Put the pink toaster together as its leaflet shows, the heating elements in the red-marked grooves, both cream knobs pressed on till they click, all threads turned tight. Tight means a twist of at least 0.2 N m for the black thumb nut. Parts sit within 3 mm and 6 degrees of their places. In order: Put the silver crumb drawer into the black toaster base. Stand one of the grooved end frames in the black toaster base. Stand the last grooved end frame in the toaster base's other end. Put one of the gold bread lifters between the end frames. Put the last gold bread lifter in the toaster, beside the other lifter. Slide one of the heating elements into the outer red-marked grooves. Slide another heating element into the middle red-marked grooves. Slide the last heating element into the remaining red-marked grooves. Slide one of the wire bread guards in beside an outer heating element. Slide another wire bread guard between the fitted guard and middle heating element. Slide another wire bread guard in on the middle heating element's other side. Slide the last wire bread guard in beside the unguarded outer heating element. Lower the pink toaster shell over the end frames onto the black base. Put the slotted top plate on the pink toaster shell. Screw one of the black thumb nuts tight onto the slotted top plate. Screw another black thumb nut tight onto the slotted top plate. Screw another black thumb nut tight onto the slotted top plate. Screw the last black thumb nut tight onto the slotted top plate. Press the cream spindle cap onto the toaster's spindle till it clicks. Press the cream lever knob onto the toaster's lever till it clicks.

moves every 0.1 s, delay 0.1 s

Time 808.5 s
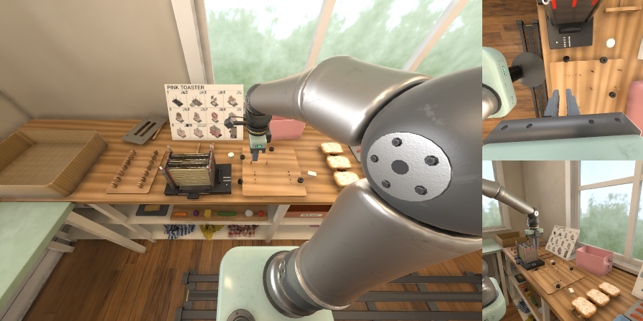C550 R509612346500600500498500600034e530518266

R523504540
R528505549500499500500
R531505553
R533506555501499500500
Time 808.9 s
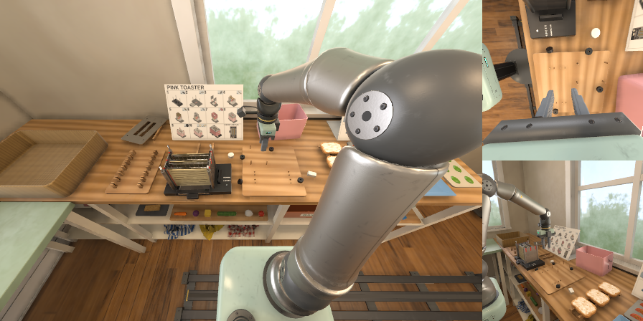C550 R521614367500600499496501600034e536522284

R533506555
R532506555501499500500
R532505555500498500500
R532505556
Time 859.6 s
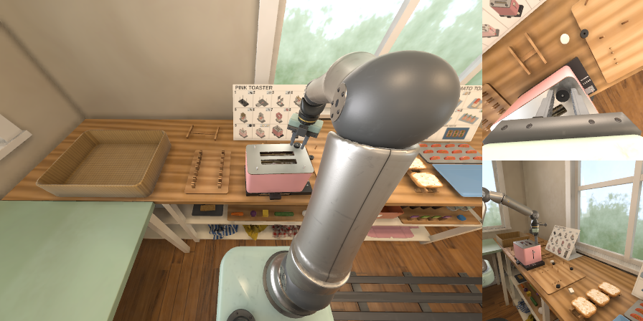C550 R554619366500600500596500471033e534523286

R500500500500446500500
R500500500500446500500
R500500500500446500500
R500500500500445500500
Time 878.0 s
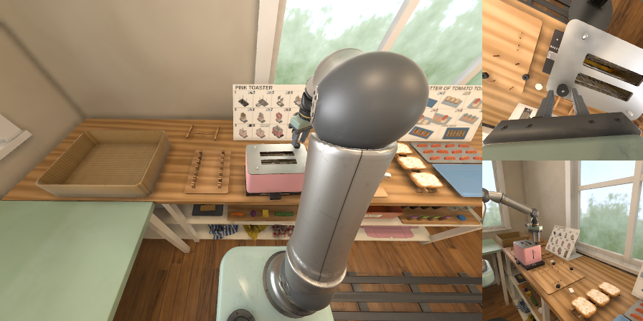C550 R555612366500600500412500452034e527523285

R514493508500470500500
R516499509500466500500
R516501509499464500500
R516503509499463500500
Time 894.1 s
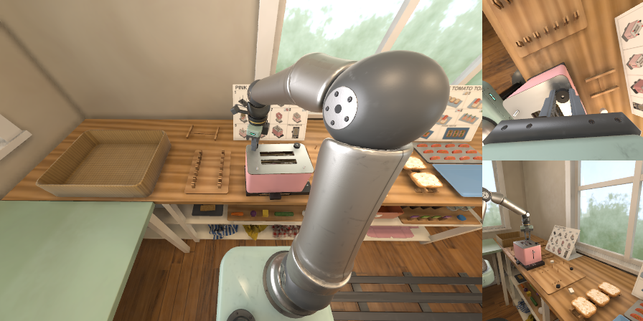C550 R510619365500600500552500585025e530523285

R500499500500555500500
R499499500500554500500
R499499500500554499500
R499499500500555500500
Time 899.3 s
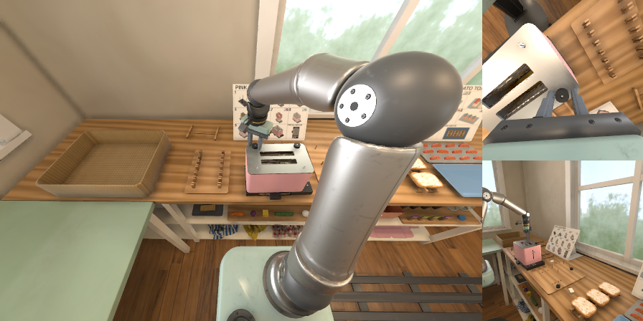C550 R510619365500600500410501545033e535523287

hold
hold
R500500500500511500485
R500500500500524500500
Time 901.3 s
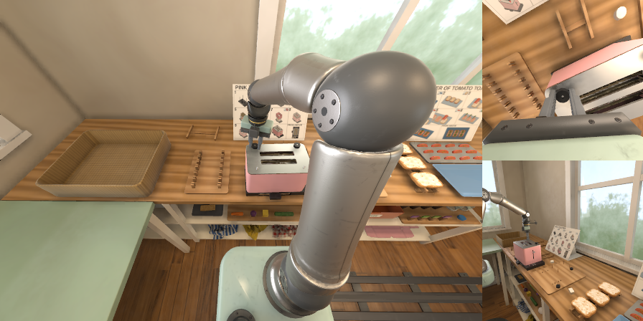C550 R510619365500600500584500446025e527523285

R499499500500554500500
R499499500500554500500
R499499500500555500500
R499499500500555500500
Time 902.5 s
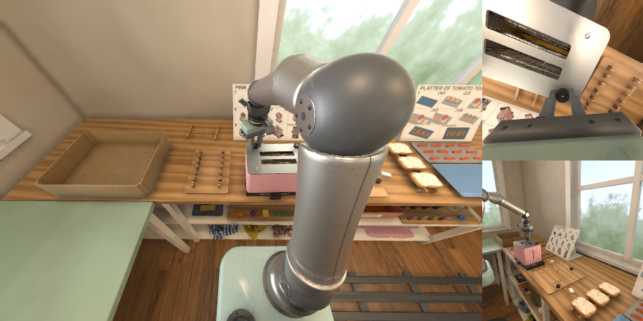C550 R510619365500600500409500458025e522523284

hold
hold
R499499501500489500510
R499499501500477500508
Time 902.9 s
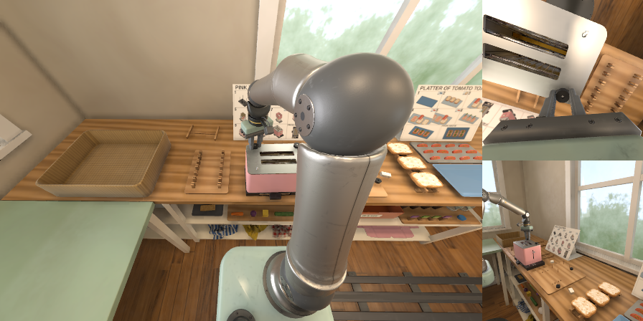C550 R510619365500600500411500453035e522523284

R500499500500463500500
R500500500500452500500
R500500500500447500500
R500500500500445500500
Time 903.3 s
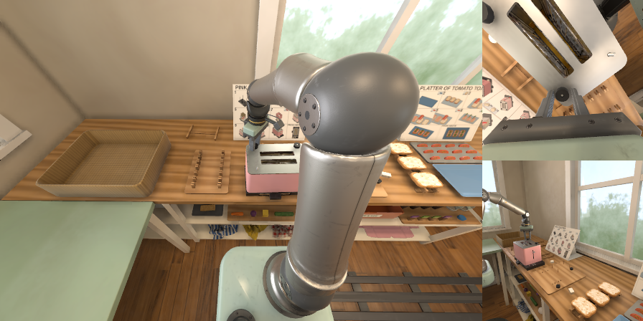C550 R510619365500600500460500408033e523523284

R501500500500445500500
R500500500500446500500
R500500500499446500500
R500500499499445500500
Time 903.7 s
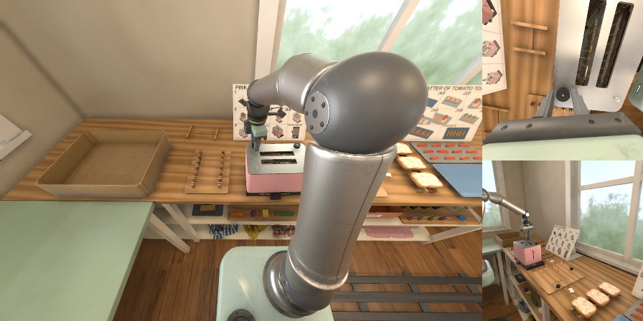C550 R510619365501600500541500409033e525522284

R500501500500445500500
R500500500500446501500
R500500500500446500500
R500500500500446500500
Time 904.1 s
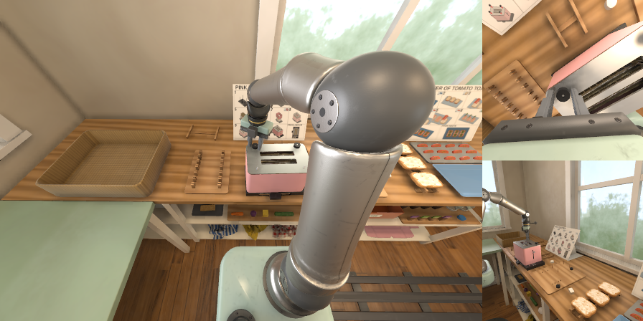C550 R510619365500600500595500469033e527522284

R500500500499445500500
R500500500499445500500
R500500500500446500500
R500500500500446500500
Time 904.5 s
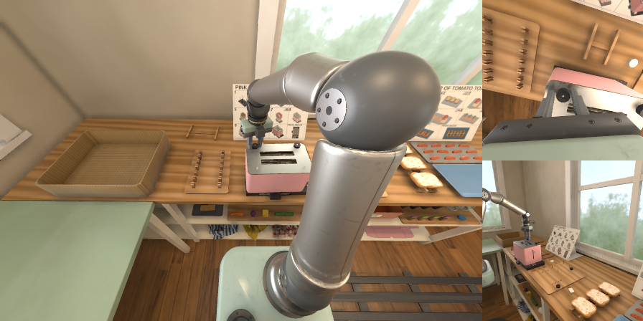C550 R510619365500600500587500550033e529523285

R500500500500445500500
R500500500500445500500
R500500500500446500500
R500500500500446500500
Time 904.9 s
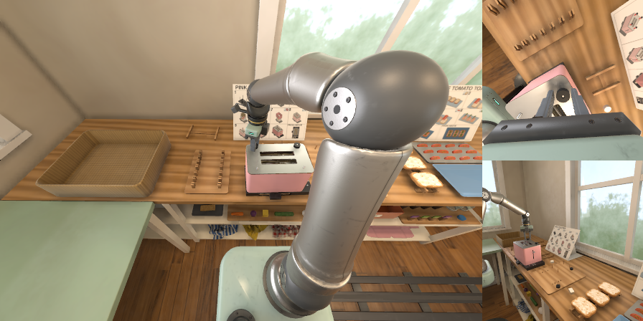C550 R510619365500600500521500598033e531523286

R500500500500446500500
R500500500500445500500
R500500500500445500500
R500500500500448500500
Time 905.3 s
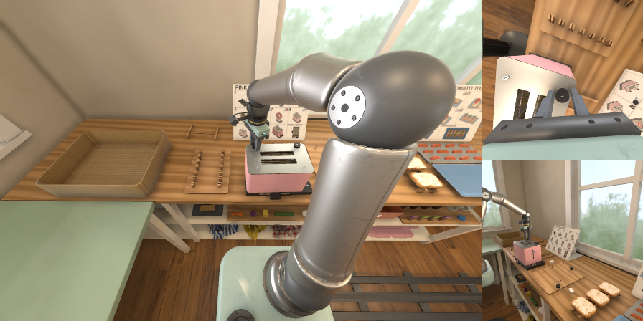C550 R510619365500600500441500581033e533523286

R500500500500459500500
R500500500500472500500
R500500500500486500500
hold
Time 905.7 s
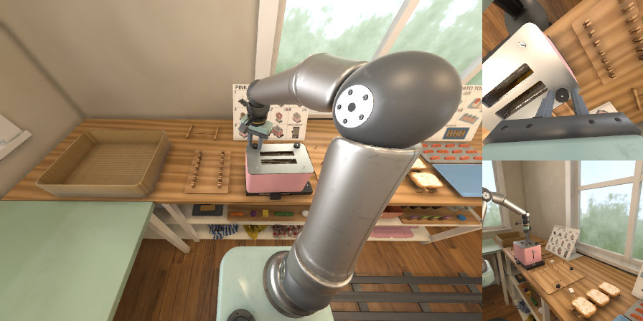C550 R510619365500600500412500547033e534523286

hold
hold
R500500500500510500485
R500500500500522500500
R500499500500537500500
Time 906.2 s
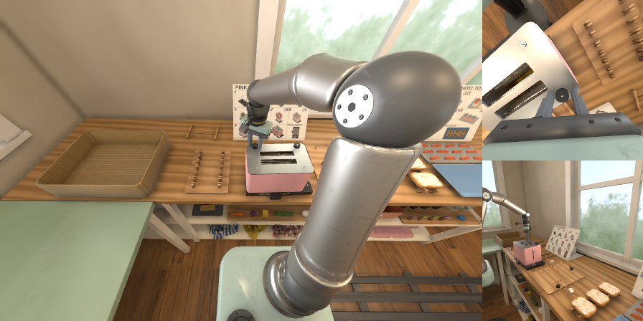C550 R510619365501600500417500556026e534523286

R499499500500549500500
R499499500500553500500
R500499500500554500500
R500499500500555500490
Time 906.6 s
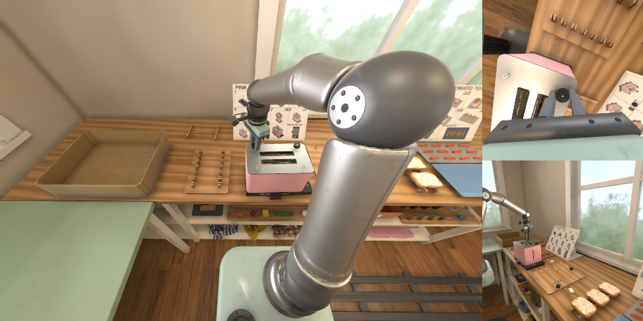C550 R510619365500600500476500597026e532523286

R500499500501555500500
R499499500501554500500
R499499500500554500500
R500499500500555500500
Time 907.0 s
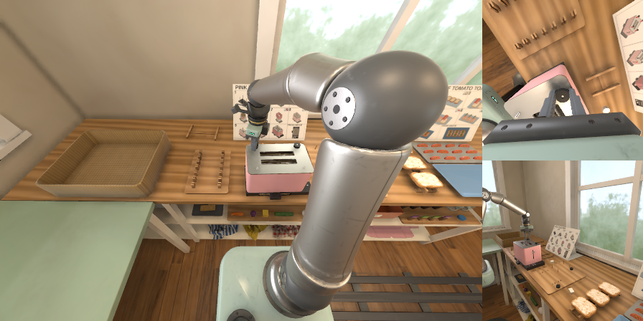C550 R510619365500600500556500583026e529523285

R500499500500555500500
R499499500500554499500
R499499500500554499500
R499499500500555500500
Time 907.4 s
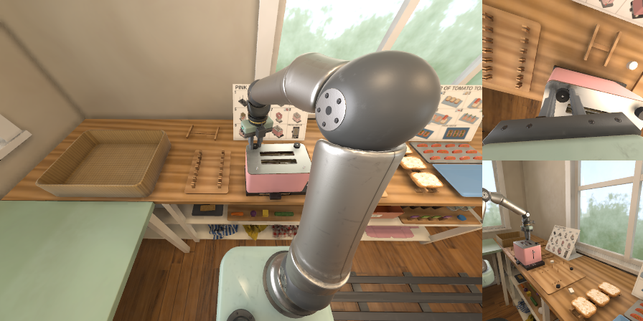C550 R510619365500600499599500514026e527523285

R499499500501555500500
R499499500500555499500
R499499500500554499500
R499499500500554500500
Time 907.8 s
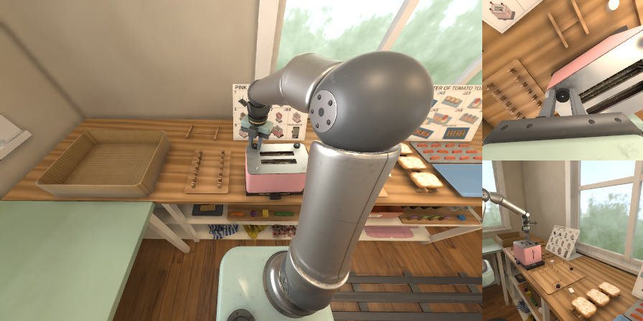C550 R510619365500600500577500436026e526523285

R499499500500555500500
R499499500500555500500
R499499500500554500500
R499499500500554500500
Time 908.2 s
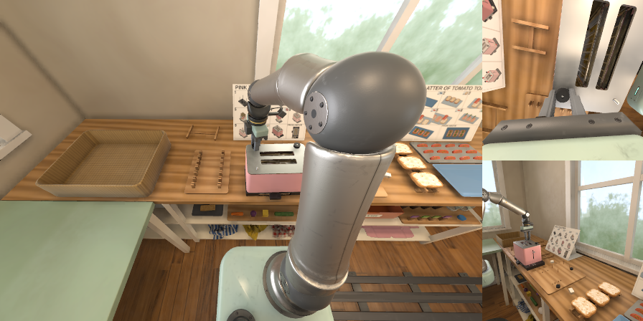C550 R510619365500600500504500400026e524522284

R499499500500555500500
R499499500500555500500
R499499500500552500500
R499499500500541500500
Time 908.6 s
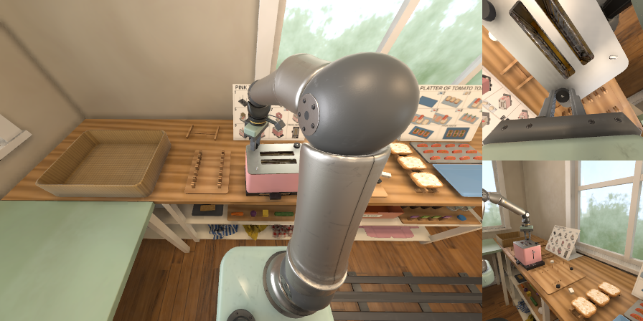C550 R510619365500600500429500430026e522523284

R499499500500528500500
R499499500500515500500
hold
hold
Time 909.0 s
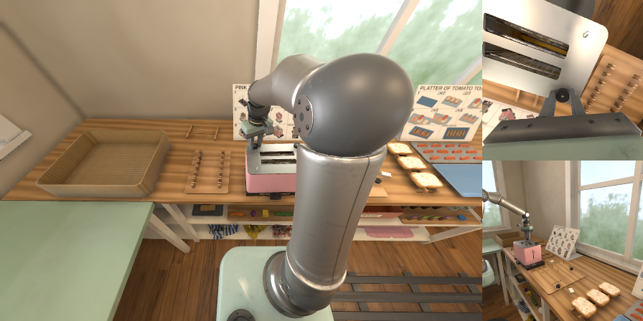C550 R510619365500600500409500460026e521523283

R499499500500484500510
R499499500500467500507
R499499500500455500500
R501500500500448500500
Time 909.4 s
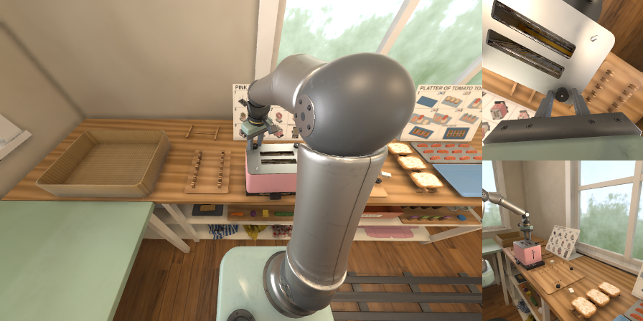C550 R510619365500600500426500432033e522522284

R501500500500446500500
R500500500500446500500
R500500500500445500500
R500500500500445500500
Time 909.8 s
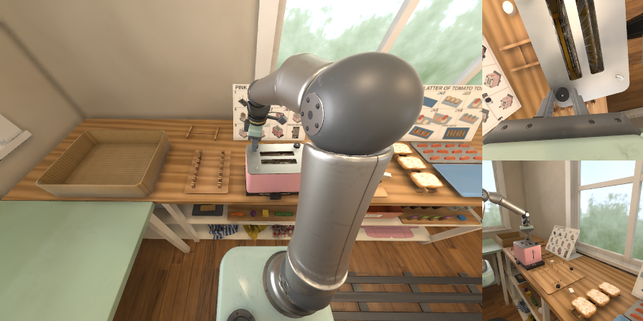C550 R510619365500600500500500400033e524522284

R500500500500445500500
R500500500500446500500
R500500500500446500500
R500500500500445500500
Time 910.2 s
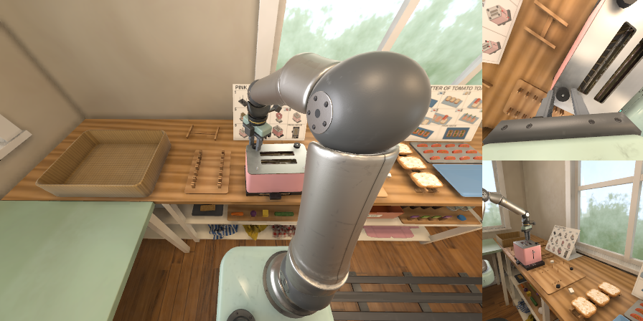C550 R510619365500600500574500433033e526522284

R500500500500445499500
R500500500500446499500
R500500500499446500500
R500500500499446500500
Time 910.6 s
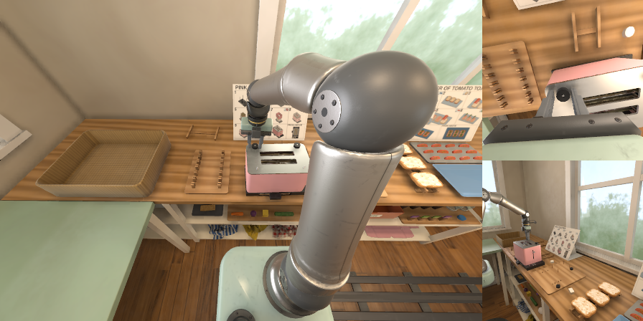C550 R510619365500600500600500510033e528522285

R500500500500445500500
R500500500500445500500e508500502
R500500500500446500500
R500500500500446500500
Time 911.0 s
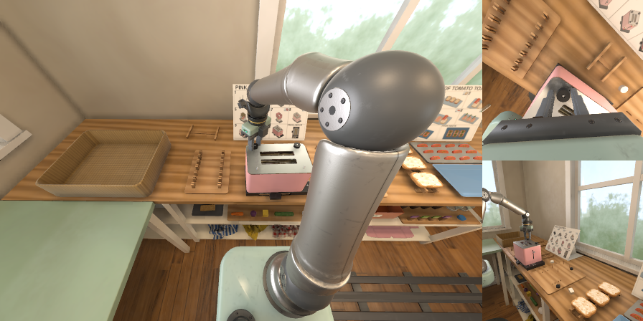C550 R510619365500600500559500581033e531523285

R500500500500445500500
R500500500500445500500
R500500500500446500500
R500500500500447500500
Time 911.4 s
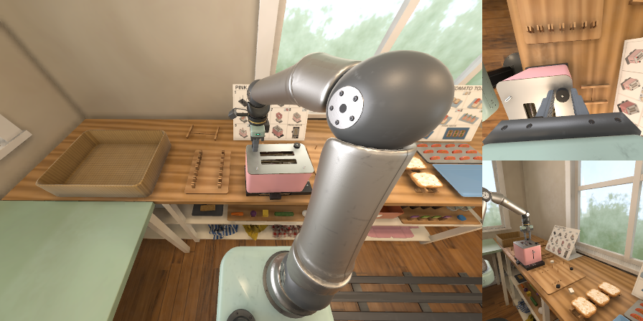C550 R510619365500600500480500598033e533523286

R500500500499453500500
R500500500500462500500
R500500500500478500500
R500500500500493500500
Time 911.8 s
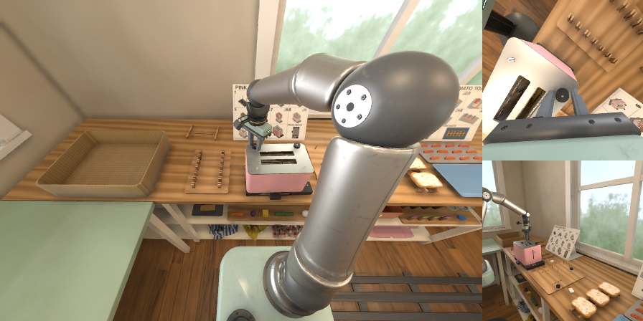C550 R510619365500600500425500566033e534523286

hold
hold
R500500500500512500485
R500500500500526500500
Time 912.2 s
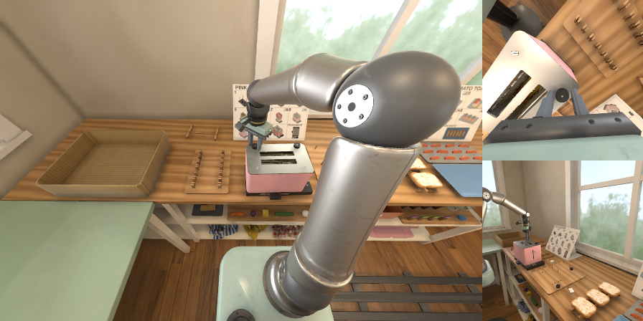C550 R510619365500600500425500566030e534523286

R500500501500540500500
R500500501500550500500
R500500501500554500500
R500500500500554500490
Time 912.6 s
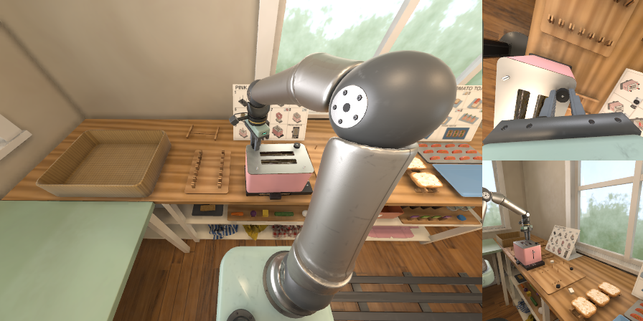C550 R510619365500600500480500598024e532523286

R500500500500554500500
R500500500500555500500
R500500500500555499500
R500499500500554499500
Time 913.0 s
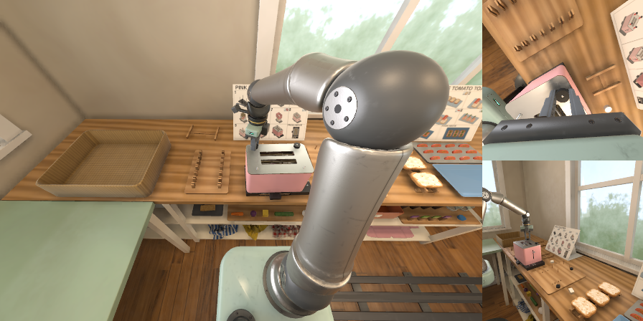C550 R510619365500600500559500580024e530523286

R500499499500554500500
R500499499500555499500
R500499499500555499500
R499499499500554499500
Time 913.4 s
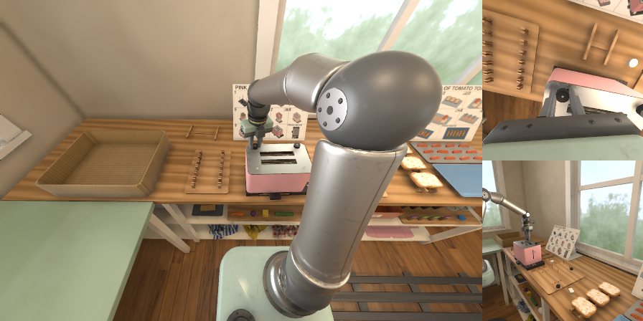C550 R510619365500600500600500510024e528523285

R499499499500554500500
R499499499500555500500
R499499499500555500500
R499499499500554500500
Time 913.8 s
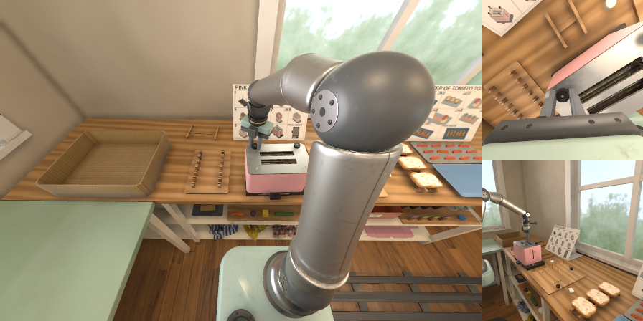C550 R510619365500600500574500433024e526522284

R498499499500554500500
R498499499500555500500
R498499500500555500500
R498499500500554500500
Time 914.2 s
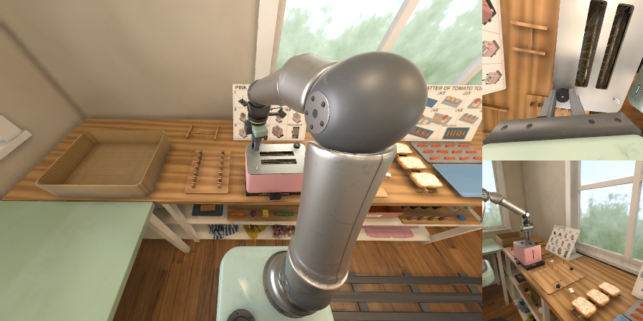C550 R510619365500600500501500400024e524523284

R498499500500546500500
R499499500500535500500
R500499500500519500490
R500499499500507500490
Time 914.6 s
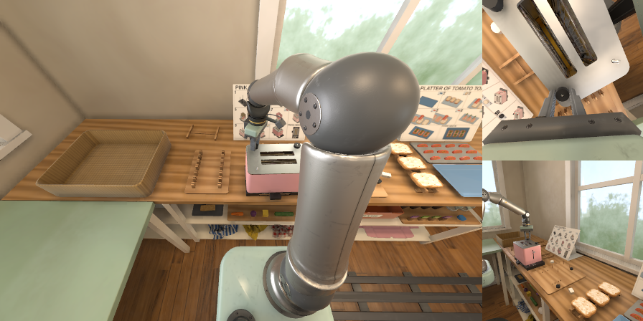C550 R510619365500600500446500416026e523523284

R500499499500502500490
hold
hold
hold
R500499499500515500500
